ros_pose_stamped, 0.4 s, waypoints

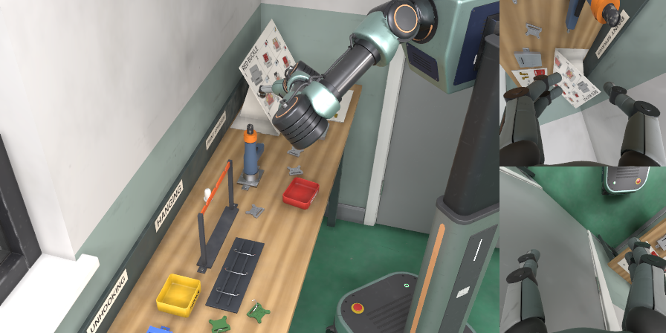R 408 -457 413, 0 0 -100, 0 100 0, 126, tips 0 -75 146, 12 74 147, -12 74 147. L 434 335 294, 72 -5 -70, 40 84 36, 62, tips 0 40 145, 12 -39 146, -12 -39 146. Base. Camera -873 1089 1233, 70 -35 -63, -46 -89 -1
right_pose: {position: {x: 0.4079, y: -0.4569, z: 0.4133}, orientation: {x: 0.000, y: -1.000, z: 0.000, w: 0.001}}
right_gripper: {position: 0.1261}
right_thumb: {thumb_x: 0.0000, thumb_y: -0.0749, thumb_z: 0.1456}
right_index: {index_x: 0.0115, index_y: 0.0736, index_z: 0.1467}
right_middle: {middle_x: -0.0115, middle_y: 0.0736, middle_z: 0.1467}
left_pose: {position: {x: 0.4338, y: 0.3354, z: 0.2938}, orientation: {x: 0.267, y: 0.882, z: 0.088, w: 0.379}}
left_gripper: {position: 0.0619}
left_thumb: {thumb_x: 0.0000, thumb_y: 0.0401, thumb_z: 0.1454}
left_index: {index_x: 0.0115, index_y: -0.0389, index_z: 0.1464}
left_middle: {middle_x: -0.0115, middle_y: -0.0389, middle_z: 0.1464}
base: {forward: 0.0000, left: 0.0000, turn_left: 0.000}

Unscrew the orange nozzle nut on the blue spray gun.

right_pose: {position: {x: 0.4078, y: -0.4578, z: 0.4131}, orientation: {x: 0.000, y: -1.000, z: 0.000, w: 0.000}}
left_pose: {position: {x: 0.4097, y: 0.3694, z: 0.2849}, orientation: {x: 0.523, y: 0.792, z: 0.214, w: 0.231}}
left_gripper: {position: 0.0624}
left_thumb: {thumb_x: 0.0000, thumb_y: 0.0408, thumb_z: 0.1454}
left_index: {index_x: 0.0115, index_y: -0.0392, index_z: 0.1465}
left_middle: {middle_x: -0.0115, middle_y: -0.0392, middle_z: 0.1465}
